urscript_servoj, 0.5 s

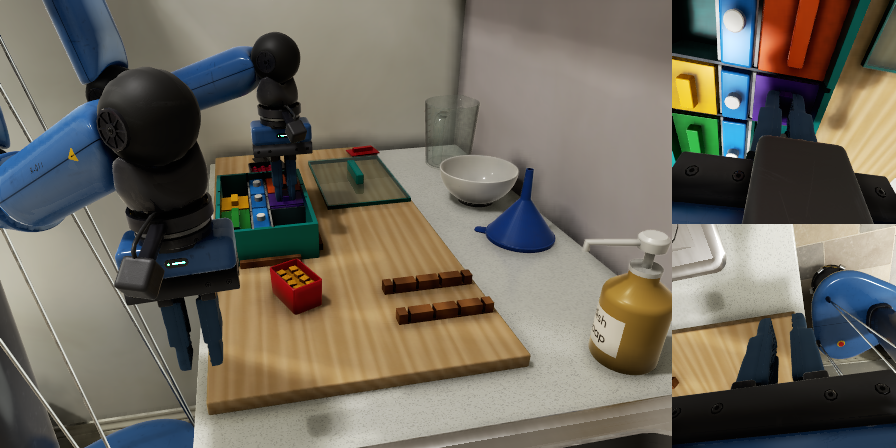R joints 40 -7 125 0 -114 -130, 310 -408 111, 4 -4 -100, -100 0 -4, 17. L joints -29 8 101 0 -110 119, 432 23 80, 0 0 -100, 100 0 0, 10. Torso joints 831. Base. Camera 369 -827 445, 16 88 -45, 98 -18 -2
servoj([0.6959, -0.1308, 2.1826, -0.0009, -1.9977, -2.2675]) # right
rq_move(208) # right
servoj([-0.5001, 0.1465, 1.7690, -0.0002, -1.9128, 2.0740]) # left
rq_move(227) # left
set_torso([0.831])
set_base([0.000, 0.000, 0.0000])

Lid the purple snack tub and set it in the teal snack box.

servoj([-0.4999, 0.1467, 1.7681, 0.0001, -1.9121, 2.0739]) # left
rq_move(186) # left
